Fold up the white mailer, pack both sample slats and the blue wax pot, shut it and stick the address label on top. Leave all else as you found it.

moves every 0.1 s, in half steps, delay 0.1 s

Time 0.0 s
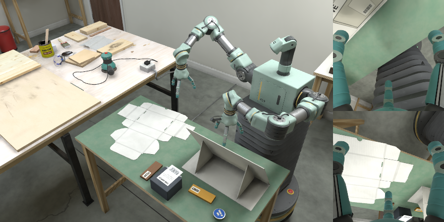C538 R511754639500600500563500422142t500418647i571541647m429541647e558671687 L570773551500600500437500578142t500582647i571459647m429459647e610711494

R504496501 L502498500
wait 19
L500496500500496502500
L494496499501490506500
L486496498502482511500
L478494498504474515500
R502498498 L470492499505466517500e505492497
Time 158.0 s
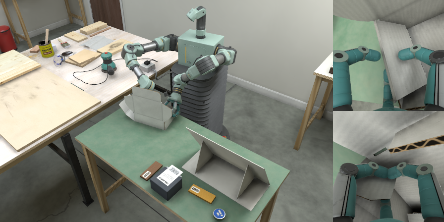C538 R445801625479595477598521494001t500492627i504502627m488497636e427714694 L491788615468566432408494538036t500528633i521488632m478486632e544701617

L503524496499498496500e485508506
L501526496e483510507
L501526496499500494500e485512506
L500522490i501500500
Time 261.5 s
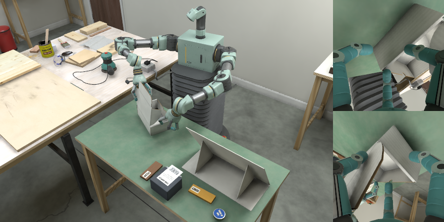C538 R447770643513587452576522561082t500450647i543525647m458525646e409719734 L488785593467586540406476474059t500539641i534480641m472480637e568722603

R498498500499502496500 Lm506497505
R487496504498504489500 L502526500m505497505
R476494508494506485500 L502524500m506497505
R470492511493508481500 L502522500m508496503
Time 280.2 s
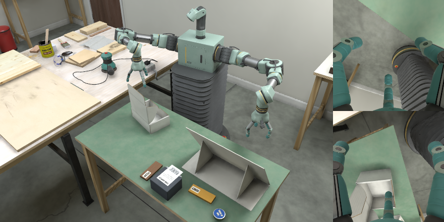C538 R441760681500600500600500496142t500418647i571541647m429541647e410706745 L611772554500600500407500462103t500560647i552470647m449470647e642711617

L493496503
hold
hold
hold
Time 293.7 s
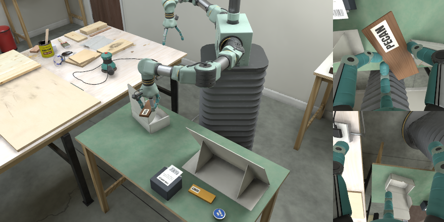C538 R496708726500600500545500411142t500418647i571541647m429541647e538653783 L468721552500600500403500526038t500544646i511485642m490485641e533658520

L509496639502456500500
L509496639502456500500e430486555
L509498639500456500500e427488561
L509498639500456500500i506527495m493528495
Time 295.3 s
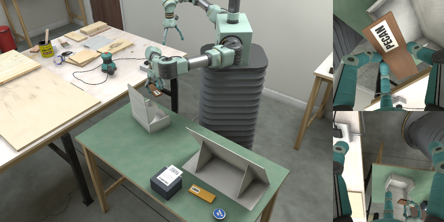C538 R496708726500600500545500411142t500418647i571541647m429541647e538653783 L472747628501600500415500447038t500544646i512485642m490485642e493672562

L498626534500490502500e488584549
L481616519500492500500
L454600498500494500500
L437588477
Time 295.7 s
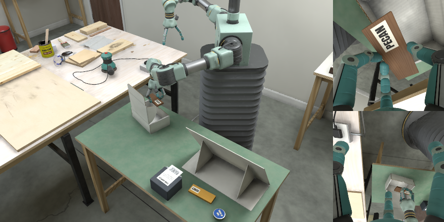C538 R496708726500600500545500411142t500418647i571541647m429541647e538653783 L470768633501600500418500443038t500544646i512485642m490485642e491686569

L434584469502498502500
L450588471
L471592479
L488588488
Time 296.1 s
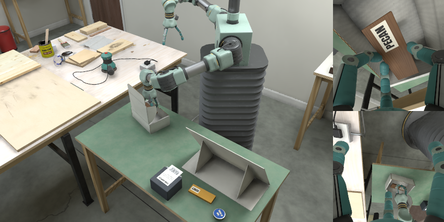C538 R496708726500600500545500411142t500418647i571541647m429541647e538653783 L459784629501600500419501441038t500544646i512485642m490485642e492696572

L499578494
L502560498t500477494i501513498m498514498
L502540498t500501500i499500500m501500500
L500520498t500501500i501499500m499499500
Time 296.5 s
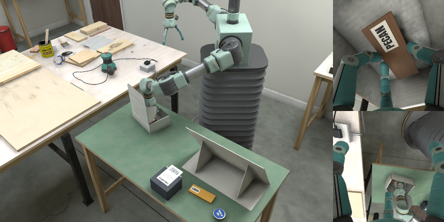C538 R496708726500600500545500411142t500418647i571541647m429541647e538653783 L459797628500600500419500441039t500544646i512485642m490485642e494705576

Lt500502500i503499500m497499500
Lt500502500i505499501m495499501
Lt500507500i515495502m485495502
Lt500514500i530487503m469487503
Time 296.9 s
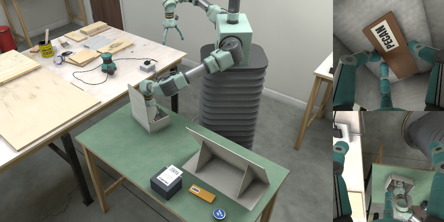C538 R496708726500600500545500411142t500418647i571541647m429541647e538653783 L458799628500600500419500441045t500548647i514483643m487483642e494707577

Lt500511500i526491503m472491503
Lt500503500i518495502m481495502
Lt500496500m492500501
L502492498t500493500i503501501m497501501
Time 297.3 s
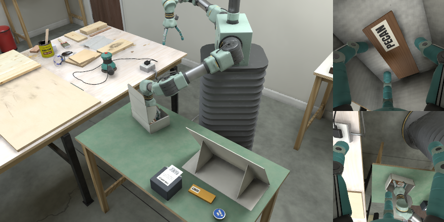C538 R496708726500600500545500411142t500418647i571541647m429541647e538653783 L458799628500600500419500441088t500558647i541474646m459474646e494707577

L502482498t500493500
L504464499
L504440499
L510416504
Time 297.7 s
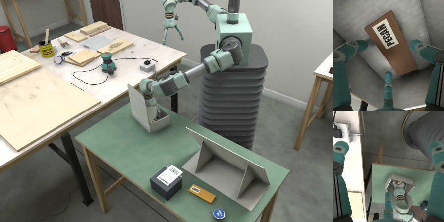C538 R496708726500600500545500411142t500418647i571541647m429541647e538653783 L458796628500600500419500441085t500551647i543475647m457475647e494706576

L517396507
L535388518
L555392532
L559414532
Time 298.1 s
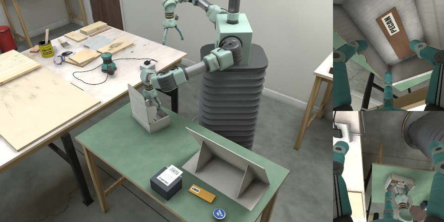C538 R496708726500600500545500411142t500418647i571541647m429541647e538653783 L462779630499600500419500441084t500551647i543475647m457475647e492696572

L543448524
hold
hold
hold
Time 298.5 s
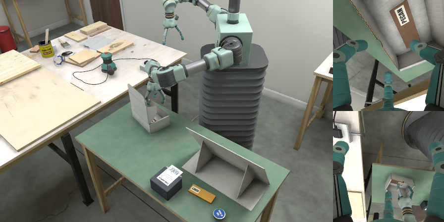C538 R496708726500600500545500411142t500418647i571541647m429541647e538653783 L468770634500600500419500441084t500551647i543475647m457475647e491690571

hold
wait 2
L503498496
hold
hold
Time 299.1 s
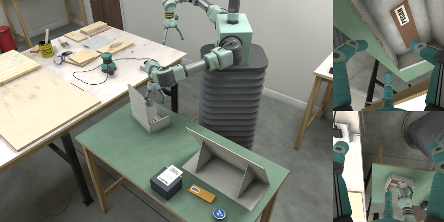C538 R496708726500600500545500411142t500418647i571541647m429541647e538653783 L468770634500600500419500441084t500551647i543475647m457475647e491690571

L509456481t500508500i508496500m492496500
L514414466500498500500t500509500i509495500m491495500
L520378453m492496500
L523370449500496500500
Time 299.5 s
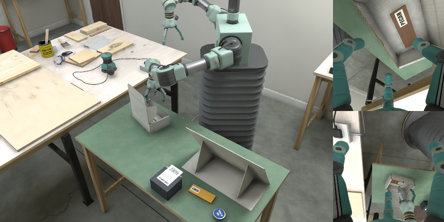C538 R496708726500600500545500411142t500418647i571541647m429541647e538653783 L469762631500600500419500441099t500558647i550471647m451471647e492686568

L523370449e521412447
L523370449
L523372451500498498500
L523376447500496498500
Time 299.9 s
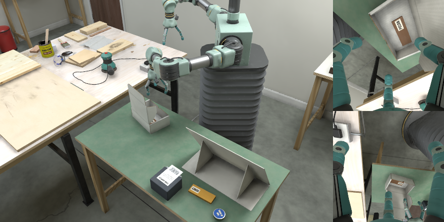C538 R496708726500600500545500411142t500418647i571541647m429541647e538653783 L472743624499600500420500440103t500559647i552470647m448470647e495671558

L527392438
L533412425498494500500
L540444405498494500500
L547468388500492500500
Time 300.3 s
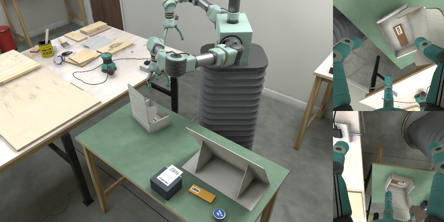C538 R496708726500600500545500411142t500418647i571541647m429541647e538653783 L477723612499600500422500438103t500559647i552470647m448470647e502660548

L551488377500492498500
L552494371500492498500
L554498371498492500500
L554498371498494500500
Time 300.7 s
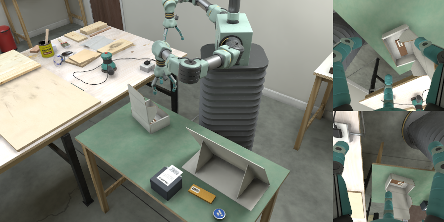C538 R496708726500600500545500411142t500418647i571541647m429541647e538653783 L485721591500600501425500434103t500559647i552470647m448470647e517659531

L554500373498492500500
L554498373500492500500
L554498373500492500500
L554498373500492500500
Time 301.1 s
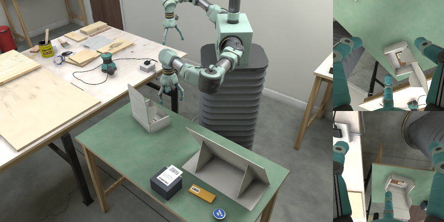C538 R496708726500600500545500411142t500418647i571541647m429541647e538653783 L494721569499600501428500431103t500559647i552470647m448470647e537663517

L554498373498492500500
L554498373498492500500
L554498373498492500500
L554498373498492500500
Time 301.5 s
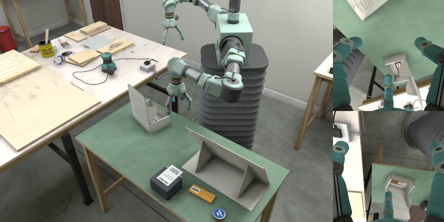C538 R496708726500600500545500411142t500418647i571541647m429541647e538653783 L502721547499600501431500428103t500559647i552470647m448470647e558670509

L554498373498492498500e588546495
L554498373498492498500e580542497
L552498373498492500500e569538502
L552498375498492500500
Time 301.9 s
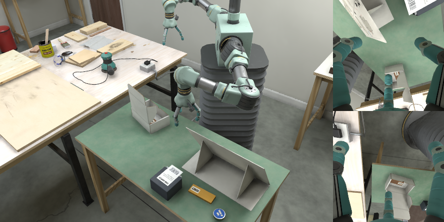C538 R496708726500600500545500411142t500418647i571541647m429541647e538653783 L511721526500600501435501424103t500559647i552470647m448470647e575678507

L552498375498494500500
L551504379498494500500
L547524390498494500500
L540548405498494500500
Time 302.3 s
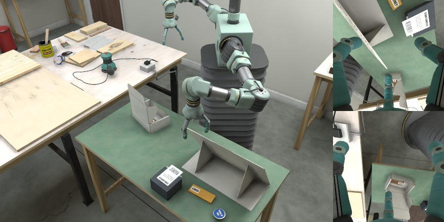C538 R496708726500600500545500411142t500418647i571541647m429541647e538653783 L519722504500600501438501422103t500559647i552470647m448470647e586682508

L533578425
L527600440498496500500
L523616449
L522622453498496502500
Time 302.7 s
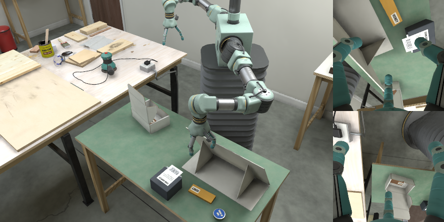C538 R496708726500600500545500411142t500418647i571541647m429541647e538653783 L525736491501600501440501420103t500559647i552470647m448470647e592684509

L522624453e505538507
L522624455498496502500e493540505
L522624455e489542506
L521616459500496502500e483538505
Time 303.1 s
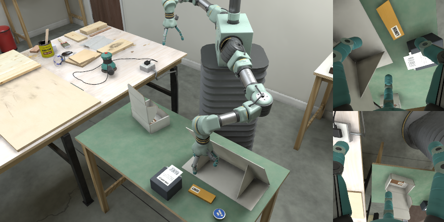C538 R496708726500600500545500411142t500418647i571541647m429541647e538653783 L528758483500600501441501419103t500559647i552470647m448470647e593690510

L515580470e485528504
L509540485
hold
hold
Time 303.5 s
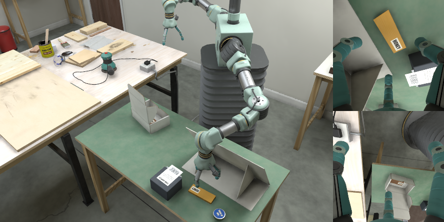C538 R496708726500600500545500411142t500418647i571541647m429541647e538653783 L530771478500600501442501418103t500559647i552470647m448470647e590695510

hold
hold
hold
hold
L499496504
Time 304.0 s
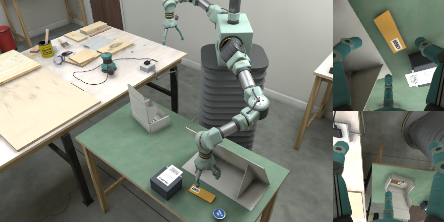C538 R496708726500600500545500411142t500418647i571541647m429541647e538653783 L530771478500600500442500418103t500559647i552470647m448470647e591695510

hold
hold
hold
hold
hold
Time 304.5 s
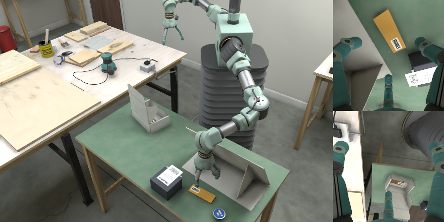C538 R496708726500600500545500411142t500418647i571541647m429541647e538653783 L530771478500600500442500418103t500559647i552470647m448470647e590695510

Le495478495
Le488462490
Le488454490
Le487458492
Le483460491
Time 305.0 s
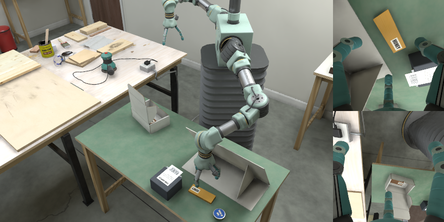C538 R496708726500600500545500411142t500418647i571541647m429541647e538653783 L530771478500600500442500418103t500559647i552470647m448470647e589691509

Le485460493
Le483462493
Le485464495
Le483468495
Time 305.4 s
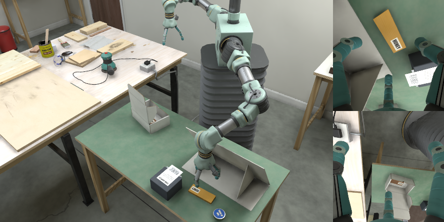C538 R496708726500600500545500411142t500418647i571541647m429541647e538653783 L530771478500600500442500418103t500559647i552470647m448470647e587684508

Le479470494
Le482470497
Le484474497
Le484478497
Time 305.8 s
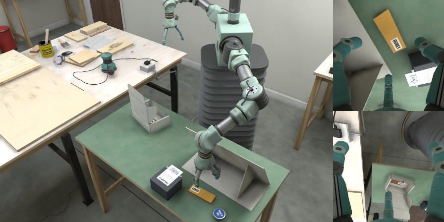C538 R496708726500600500545500411142t500418647i571541647m429541647e538653783 L530771478500600500442500418103t500559647i552470647m448470647e585679507

hold
hold
hold
hold
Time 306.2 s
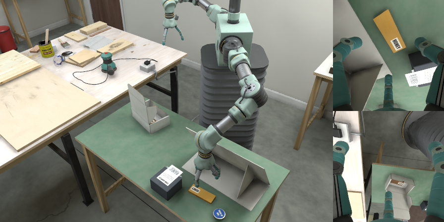C538 R496708726500600500545500411142t500418647i571541647m429541647e538653783 L530771478500600500442500418103t500559647i552470647m448470647e583676507

L504534503
L504574503
L502604500
L502604498
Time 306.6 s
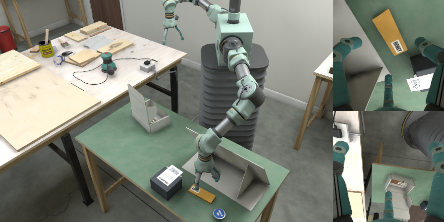C538 R496708726500600500545500411142t500418647i571541647m429541647e538653783 L530778478500600501442500418103t500559647i552470647m448470647e580677507

L502574498498500500500
hold
hold
hold
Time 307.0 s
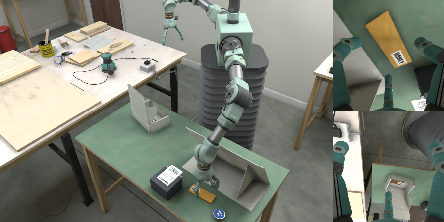C538 R496708726501600500545500411142t500418647i571541647m429541647e538653783 L530791478500600500442500418103t500559647i552470647m448470647e568680508

hold
hold
hold
hold
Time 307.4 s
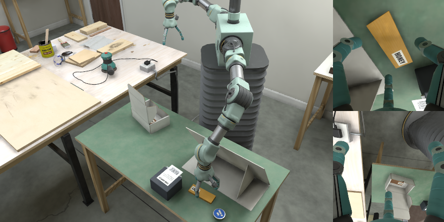C538 R496708726500600500545500411142t500418647i571541647m429541647e538653783 L530791478500600500442500418103t500559647i552470647m448470647e568680508

L500498502
hold
hold
hold
hold
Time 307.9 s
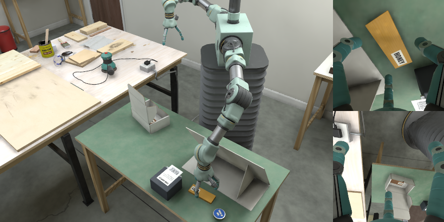C538 R496708726500600500545500411142t500418647i571541647m429541647e538653783 L530791478500600500442500418103t500559647i552470647m448470647e568680508

L501520504t500497500i497502500m502501500
L501542504t500492500i494503500m506504500
L502552502t500495500i498501500m503501500
L502542500t500490500i493504500m508505500
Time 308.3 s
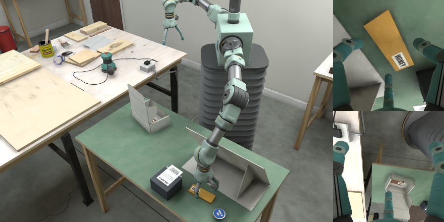C538 R496708726500600500545500411142t500418647i571541647m429541647e538653783 L530795478500600500442500418095t500555647i549472647m451472647e564681508

L502524500i490506500m510506500
L502510502m510506500e491516503
Lt500494500i490506500m510506500
Lt500489500i490506500m511506500
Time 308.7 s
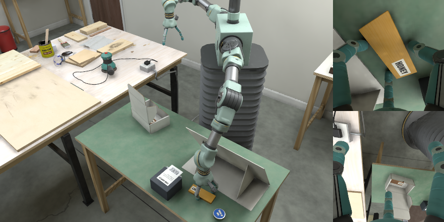C538 R496708726500600500545500411142t500418647i571541647m429541647e538653783 L530800478500600500442500418079t500547647i542476647m459477647e559685509

Lt500488500i489506500m511506500
Lt500495500i489506500m507504500
Lt500502500i489506500m499500500
Lt500497499i491506499m502502499
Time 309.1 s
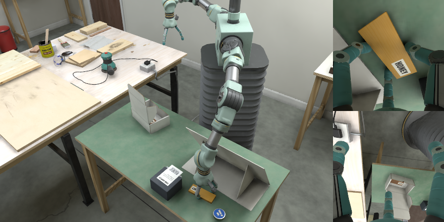C538 R496708726500600500545500411142t500418647i571541647m429541647e538653783 L530799478500600500442500418066t500541647i535479647m465479647e559685509

Lt500482495i484511494m518511494
Lt500468489i472518486m533519485
L500500502t500462484i466523479m538524478
L501498504t500462484i476523484m526524483
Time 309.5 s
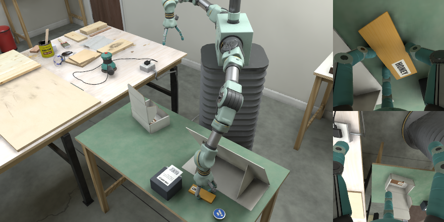C538 R496708726500600500545500411142t500418647i571541647m429541647e538653783 L530800478500600500442500418052t500541646i524481644m476480644e559685509

L501490504t500464486i489523491m510525491
L501480504i495524494m502525495
L502454502i497525494m500526495
L502426500t500464485i498525493m499527493
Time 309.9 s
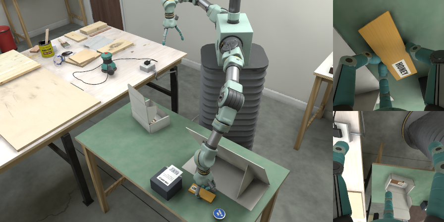C538 R496708726500600500545500411142t500418647i571541647m429541647e538653783 L530798478500600500442500418039t500541646i511482641m491481640e560684509

L502402502i500526493m500528493
Re496502497 L504390503t500463485i501526494m499528493e579456491
L504384503i503526494m497528494
L504390501
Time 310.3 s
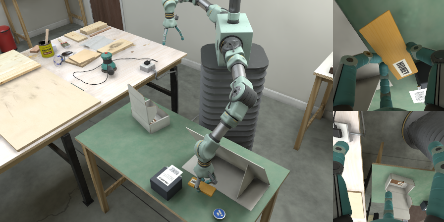C538 R496708726500600500545500411142t500418647i571541647m429541647e538653783 L530783478500600500442500418038t500543646i511483641m490483641e572678507

L500420500i505526495m495528494
L500458500i506526495m494528494
Li507527494
hold
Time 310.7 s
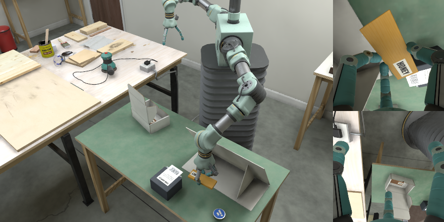C538 R496708726500600500545500411142t500418647i571541647m429541647e538653783 L530771478500600500442500418039t500543646i512484641m490484641e581672507

hold
hold
hold
L504496503
L504496503t500461484i505526495m493527495
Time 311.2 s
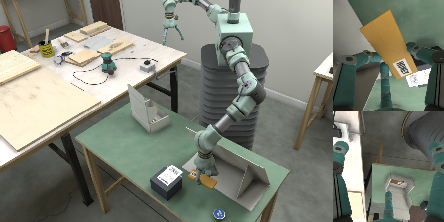C538 R496708726500600500545500411142t500418647i571541647m429541647e538653783 L530771478500600500442500418039t500543646i513484641m490484641e581672507

L504496503
hold
hold
L497454518500502500500
L490410535
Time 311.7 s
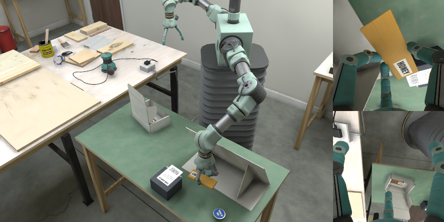C538 R496708726500600500545500411142t500418647i571541647m429541647e538653783 L530771478500600500442500418038t500544646i512485641m489485641e581672507

L486374548
L485366550500502500500e547466508
L485368550500504500500i506525496m492526496e534474506
L483368550
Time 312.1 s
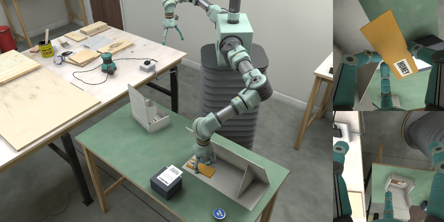C538 R496708726500600500545500411142t500418647i571541647m429541647e538653783 L528754484500600500441500419038t500544646i512485641m489485641e588667508

L483368550500504500500
L483372552
L479390563502504500500
L474412579502504498500
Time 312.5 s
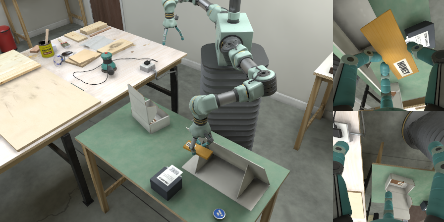C538 R496708726500600500545500411142t500418647i571541647m429541647e537653783 L525735492500600500440499420039t500544646i512485642m489485641e593662509

L466446602502506498500e470506495
L460472617500508500500e457516493
L454490628500508500500e443528490
L453496632500508500500
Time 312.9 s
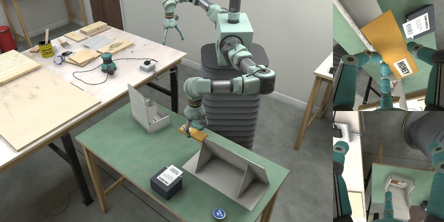C538 R496708726500600500545500411142t500418647i571541647m429541647e537653783 L520721505500600500438500422039t500544646i512485642m489485641e590661509

L453498632500508500500
L453498632502508500500
L453498632502508500500
L453496632502508500500
